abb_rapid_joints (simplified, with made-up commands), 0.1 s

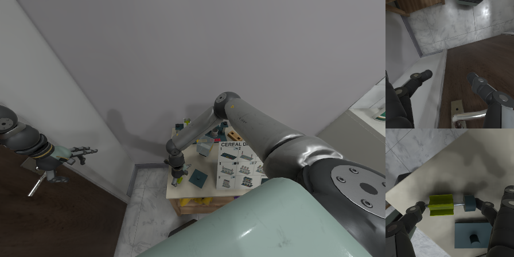R joints 80 15 -128 93 -49 -12 -142, 434 -89 25, 0 0 -100, 63 -78 0, 81, tips 0 -52 145, 23 93 137, 0 47 147, -23 95 135. L joints 107 48 -119 94 -74 10 92, 554 333 277, 0 0 -100, -74 68 0, 60, tips 0 40 145, 23 -103 129, 0 -38 147, -23 -102 129. Torso joints 835. Base. Head -25 48. Camera 128 -32 810, 60 -28 -75, -42 -91 0
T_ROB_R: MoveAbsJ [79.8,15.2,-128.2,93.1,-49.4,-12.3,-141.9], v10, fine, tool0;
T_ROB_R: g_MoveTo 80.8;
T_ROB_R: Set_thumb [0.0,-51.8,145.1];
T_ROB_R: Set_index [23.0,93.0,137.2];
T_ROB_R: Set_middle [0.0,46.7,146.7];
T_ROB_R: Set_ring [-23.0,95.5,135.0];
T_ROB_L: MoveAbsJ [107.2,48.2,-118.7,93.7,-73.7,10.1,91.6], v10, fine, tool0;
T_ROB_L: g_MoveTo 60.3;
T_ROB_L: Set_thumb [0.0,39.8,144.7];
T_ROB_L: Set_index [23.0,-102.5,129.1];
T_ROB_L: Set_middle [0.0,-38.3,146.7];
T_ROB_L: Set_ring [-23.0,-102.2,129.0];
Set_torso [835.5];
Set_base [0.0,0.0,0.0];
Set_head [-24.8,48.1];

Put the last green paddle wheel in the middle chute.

T_ROB_R: g_MoveTo 66.3;
T_ROB_R: Set_thumb [0.0,-38.5,145.2];
T_ROB_R: Set_index [23.0,90.2,138.8];
T_ROB_R: Set_middle [0.0,28.9,145.8];
T_ROB_R: Set_ring [-23.0,88.5,139.5];
T_ROB_L: g_MoveTo 61.4;
T_ROB_L: Set_thumb [0.0,40.1,144.7];
T_ROB_L: Set_index [23.0,-101.7,129.9];
T_ROB_L: Set_middle [0.0,-38.6,146.7];
Set_base [0.0,0.1,0.0];
Set_head [-24.7,48.1];
